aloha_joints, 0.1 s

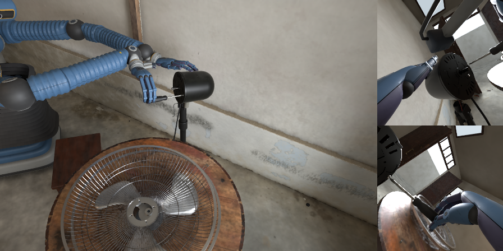R joints 155 50 -125 88 36 -112 93, 885 -624 862, 0 -68 -73, 19 -72 67, 20, tips 13 28 144, 25 63 143, 7 63 144, -10 53 137. L joints 127 -16 -94 36 85 -11 33, 1050 -469 807, 31 -66 -68, -67 36 -65, 18, tips 62 -120 84, 33 -153 119, -17 -153 126, -23 -142 126. Torso joints 12. Camera 765 -1476 1616, 23 65 -73, 96 -29 5
[2.224, -0.275, -1.645, 0.627, 1.488, -0.190, 0.583, 0.16, 0.062, -0.120, 0.084, 0.033, -0.153, 0.119, -0.017, -0.153, 0.126, -0.023, -0.142, 0.126, 2.704, 0.866, -2.177, 1.541, 0.625, -1.961, 1.624, 0.17, 0.013, 0.028, 0.144, 0.025, 0.063, 0.143, 0.007, 0.063, 0.144, -0.010, 0.053, 0.137, 0.012]

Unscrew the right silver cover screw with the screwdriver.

[2.209, -0.289, -1.592, 0.606, 1.597, -0.278, 0.452, 0.02, 0.062, -0.121, 0.084, 0.030, -0.129, 0.135, -0.021, -0.140, 0.133, -0.016, -0.131, 0.133, 2.706, 0.879, -2.142, 1.530, 0.675, -1.961, 1.605, 0.04, 0.017, 0.054, 0.141, 0.021, 0.042, 0.135, 0.005, 0.051, 0.138, -0.009, 0.052, 0.137, 0.011]
